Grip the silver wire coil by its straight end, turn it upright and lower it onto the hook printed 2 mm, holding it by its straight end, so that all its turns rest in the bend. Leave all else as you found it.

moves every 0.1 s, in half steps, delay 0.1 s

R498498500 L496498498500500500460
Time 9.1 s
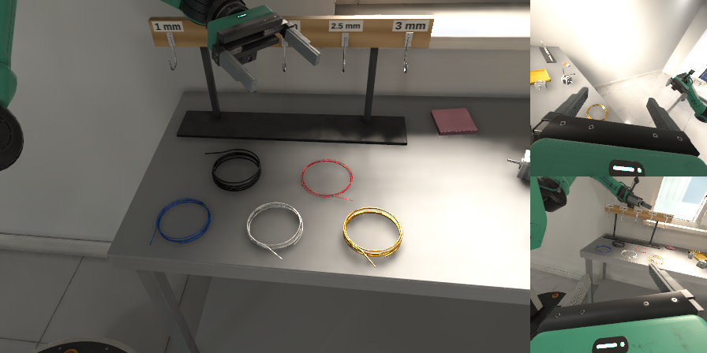C546 R474622275498517599595469507110e401663198 L500589389559522422421492439110e385540453

L495504489504500502460
L490516473510500505460
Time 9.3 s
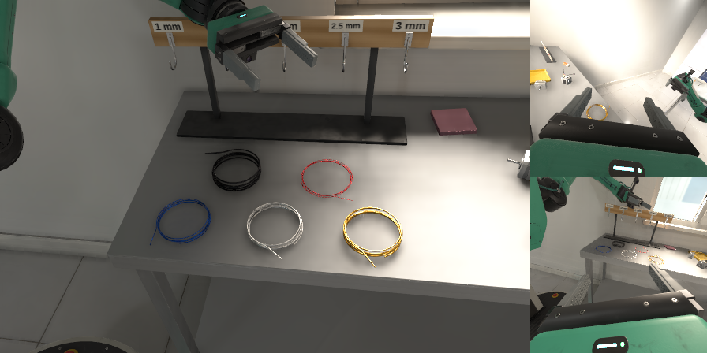C546 R474622275498517599595469507110e401663198 L500589389559523422422492439087e385540453

L486530457515498507460
L483540446519498512462
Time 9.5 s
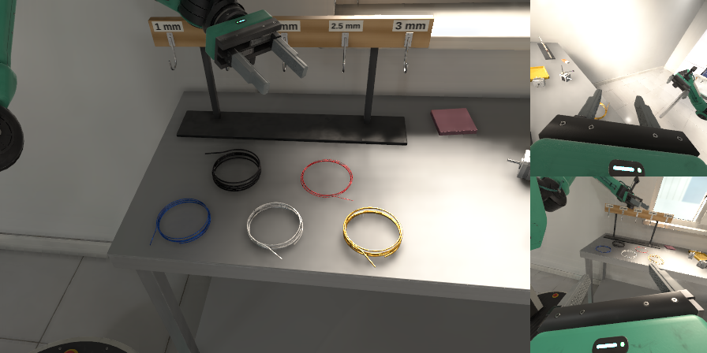C546 R474622275498517599595469507110e401663198 L499592386558527423422493438051e385538452

L481552442521498514500
L480566438525498514500e547464466
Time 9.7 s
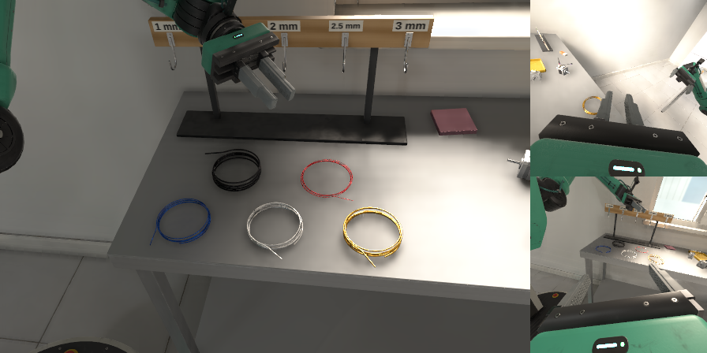C546 R474622275498517599595469507110e401663198 L498597380557536426423493437024e387536450

L480578438525498516500
L479582442525498516500
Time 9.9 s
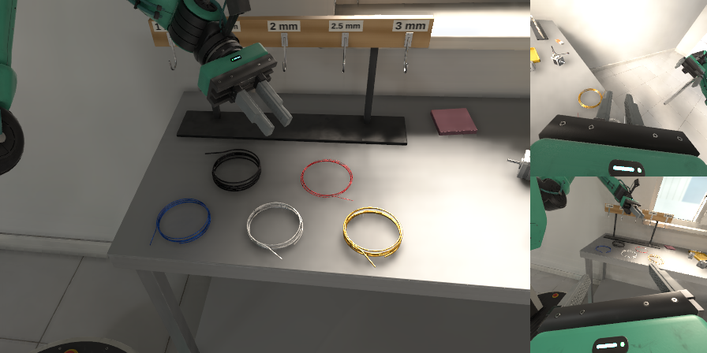C546 R474622275498517599595469507110e401663198 L496605373556545430423495436024e392532447

L480588450523498514500
L482592458521498512500
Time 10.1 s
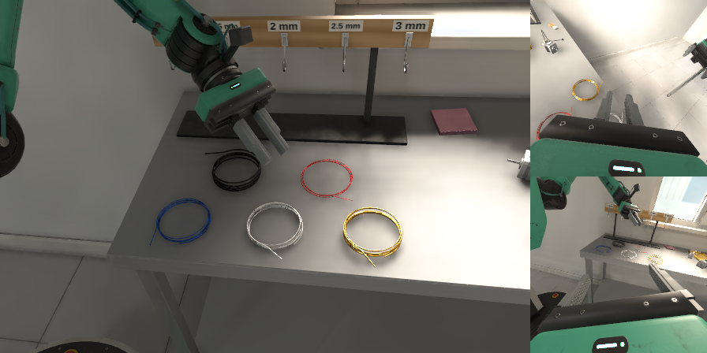C546 R474622275498517599595469507110e401663198 L494614367553554435424496435024e398530444

L485592464519500512500
L487590469517500512500
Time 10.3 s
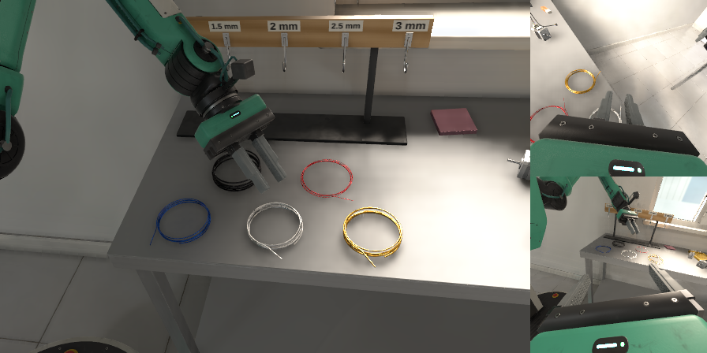C546 R474622275498517599595469507110e401663198 L493624363551561440425498434024e406532443

L488582473515498509500
L490570477513498507500
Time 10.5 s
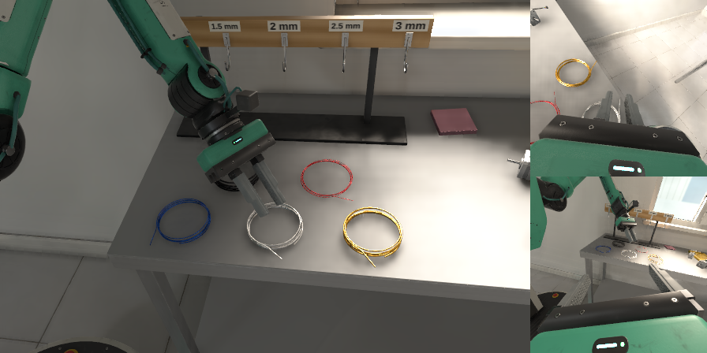C546 R474622275498517599595469507110e401663198 L492634359548567443425498434024e415535443

R496498498 L492554483512500505500
L491540487508500505500e543524494
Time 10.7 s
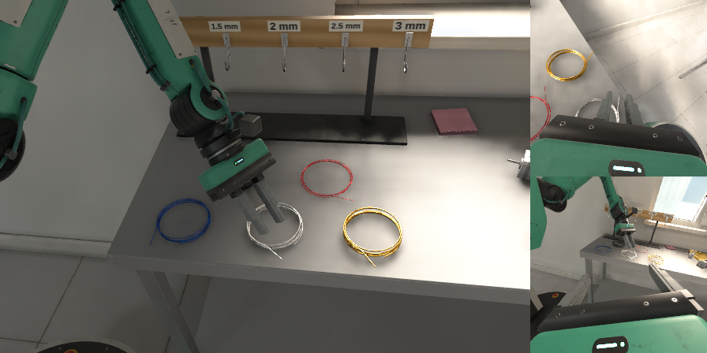C546 R474622275498517599595469507110e401663198 L491641357547571447425500433024e422539443

L493524491e526518498
L496508496502500502500e512508497
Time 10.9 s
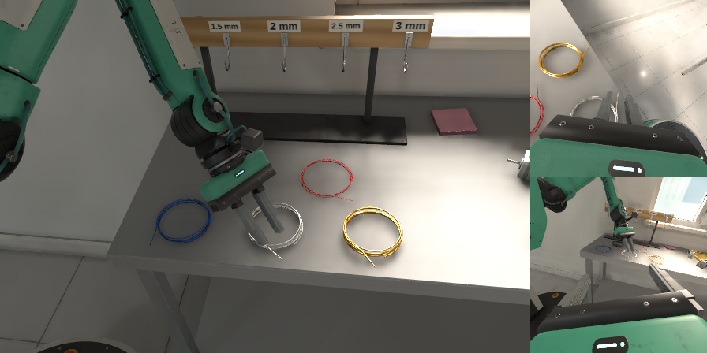C546 R474622275498517599595469507110e400663198 L491644356546572449425500434024e427542442

Le504500496
hold
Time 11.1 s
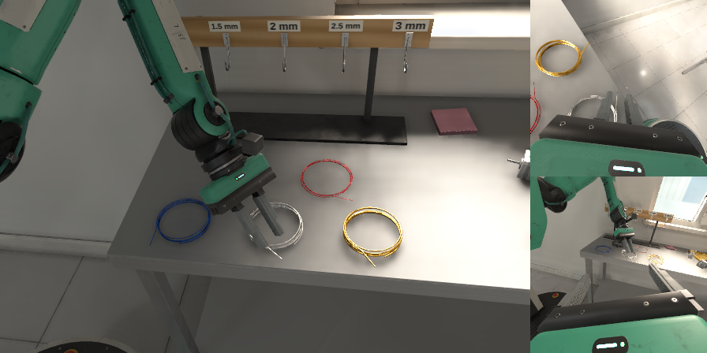C546 R474622275498517599595469507110e401663198 L491646356545573449425500433024e428543442

L498498500500500500484
L500506496
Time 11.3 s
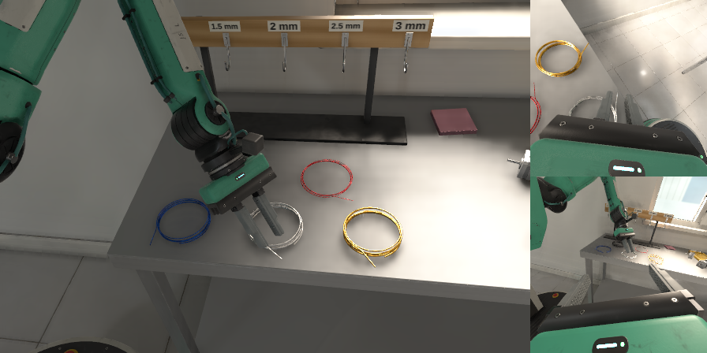C546 R474622275498517599595469507110e401663198 L491646356545573449425500434024e428543442

L505520492500498500500
L509530489500496498500
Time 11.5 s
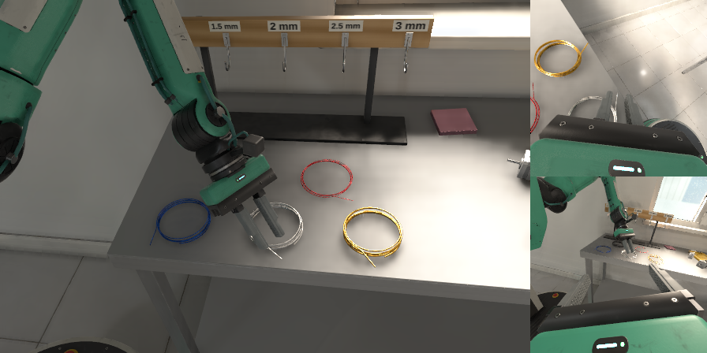C546 R474622275498517599595469507110e401663198 L491647355545573449425500433024e428544442

L511532487500496498500
L507526489
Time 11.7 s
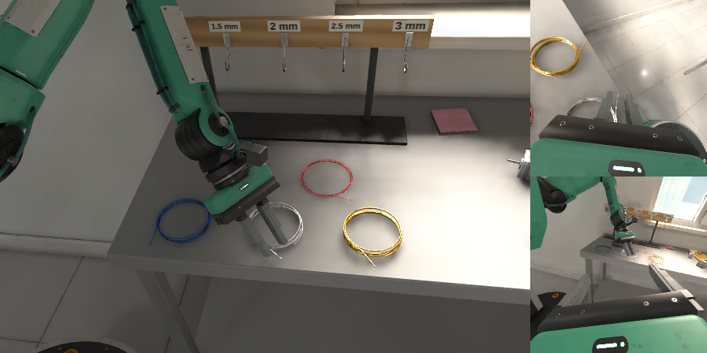C546 R474622275498517599595469507110e401663198 L492651354546573450426500432022e431549444

L505518490500498500500
L503510494
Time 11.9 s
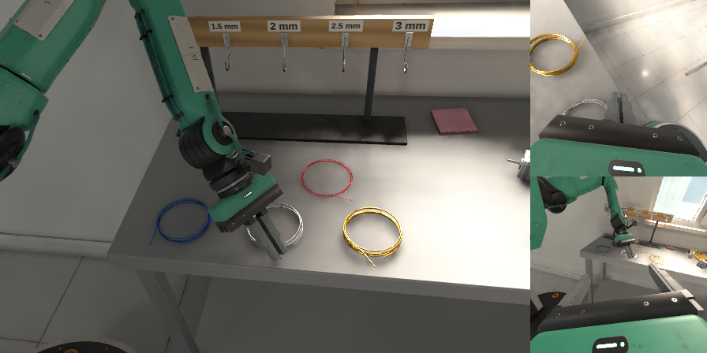C546 R474622275498517599595469507110e401663198 L493654353547573450427500432006e434554445

hold
hold
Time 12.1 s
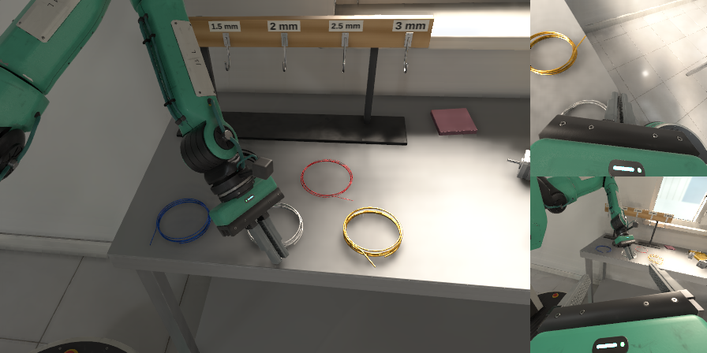C546 R474622275498517599595469507110e401663198 L494655353547573451427500431006e436556445

hold
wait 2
L494496497
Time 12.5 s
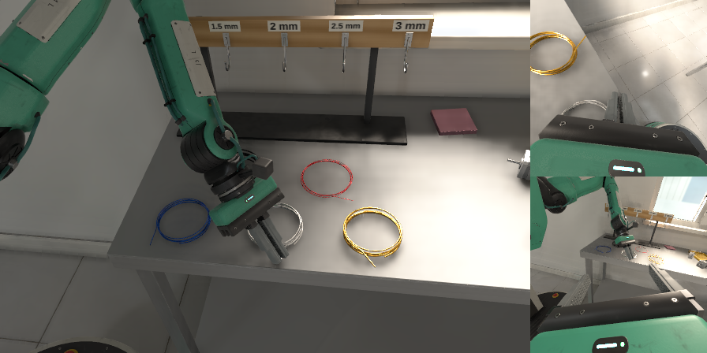C546 R474622275498517599595469507110e401663198 L494655353547573451427500431006e436556445

hold
hold
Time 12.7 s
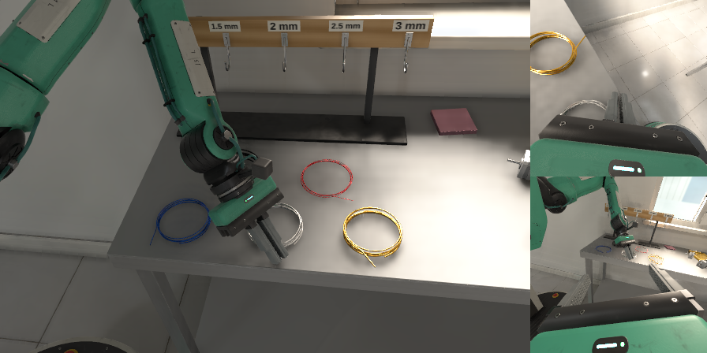C546 R474622275498517599595469507110e401663198 L493654352547573451427500431006e436556445

L498498500500500500497
hold
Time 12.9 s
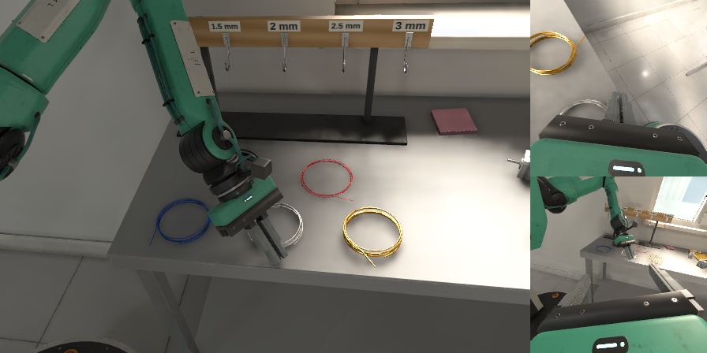C546 R474622275498517599595469507110e401663198 L493654352547573451427500431006e436556445

hold
hold
L500484504504498498500
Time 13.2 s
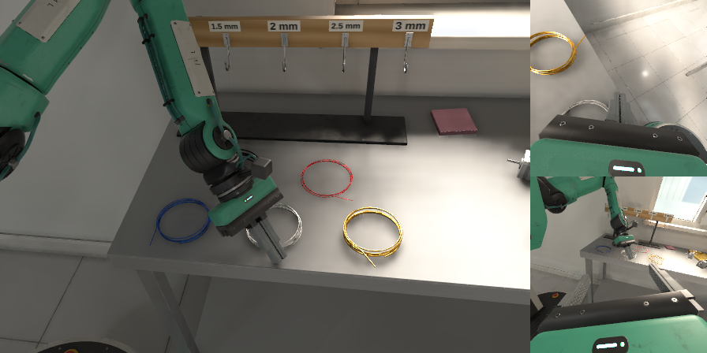C546 R474622275498517599595469507110e401663198 L493654352547573451427500431001e436556445

L501468510510498497500
L503452516518496498500
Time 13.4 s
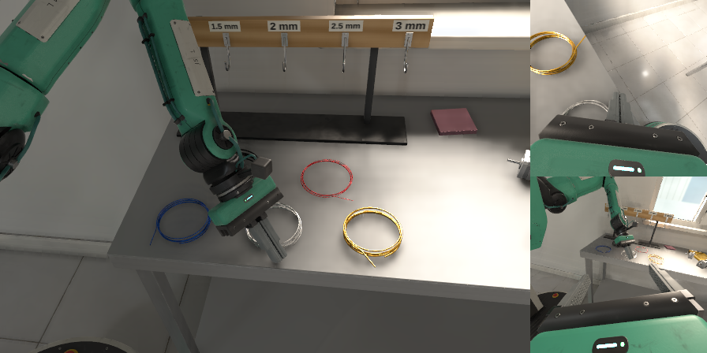C546 R474622275498517599595469507110e401663198 L494654353547574451428501431001e435555445

L506442521524494496500
L508428527529492495500e467370405
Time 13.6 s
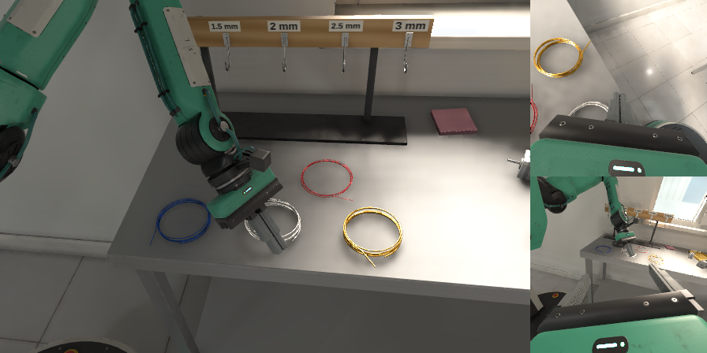C546 R474622275498517599595469507110e401663198 L494649355548576456428506430001e434545440

L509418533533490495500e449370395
L512416541535490495500e441388398
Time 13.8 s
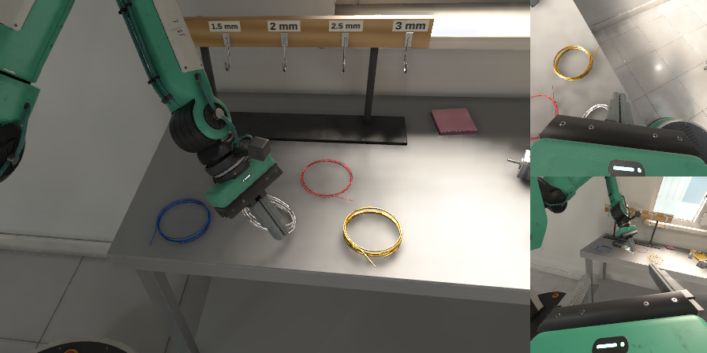C546 R474622275498517599595469507110e401663198 L495642358551579466431514429001e430531430

L516422550535490493500e443428439
L520434562537490493500e455470486
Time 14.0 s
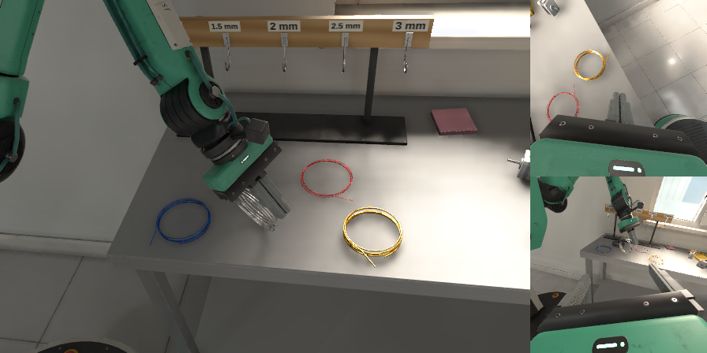C546 R474622275498517599595469507110e401663198 L496633362553582478434524429001e423519420

L525450579537490495500e472502524
L530468593537490495500e490526547
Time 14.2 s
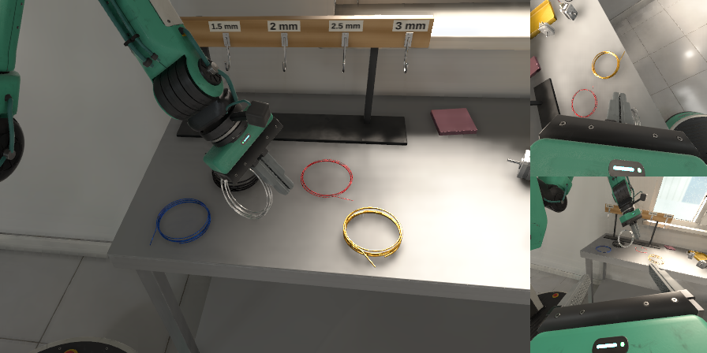C546 R474622274498516599595469507110e401663198 L498627366556582487436533430001e417515418

L535478604537490495500e500542562
L536482608535488495500e506552567
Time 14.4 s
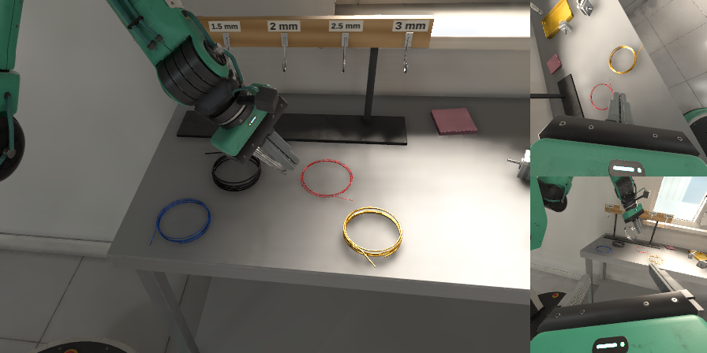C546 R474622275498517599595469507110e401663198 L502622378557582504440545434001e415517423

L534482608535488493500e510558565
L533484599535490493500e512546547
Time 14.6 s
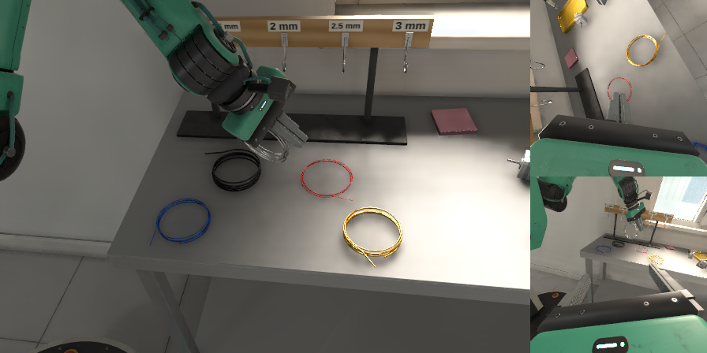C546 R474622275498517599595469507110e401663198 L506620389558580516443554438001e415523430

L530486589531492495500e511520513
L527486579529492495500e511500493
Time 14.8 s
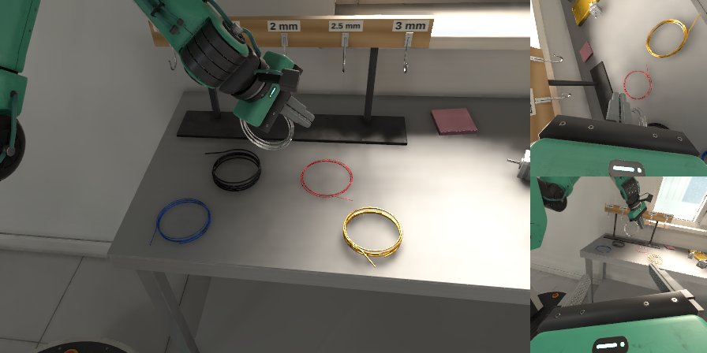C546 R474622275498517599595469507110e400663198 L509618400559576528446562443001e415528436

L522486570525492494500e513494487
L517488558520494496500
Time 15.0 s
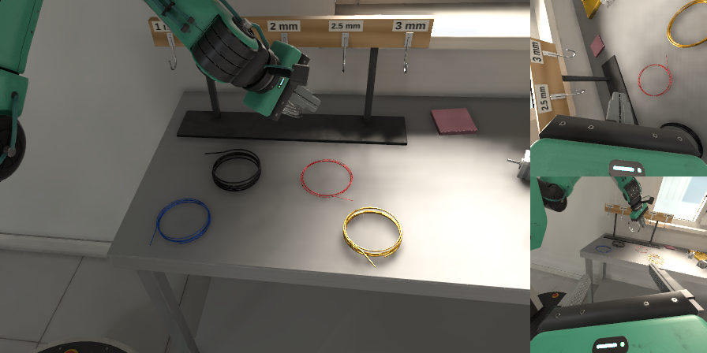C546 R474622275498517599595469507110e401663198 L512617409559572537448569449001e416528436

L514490547516496495500
L511492535512496497500
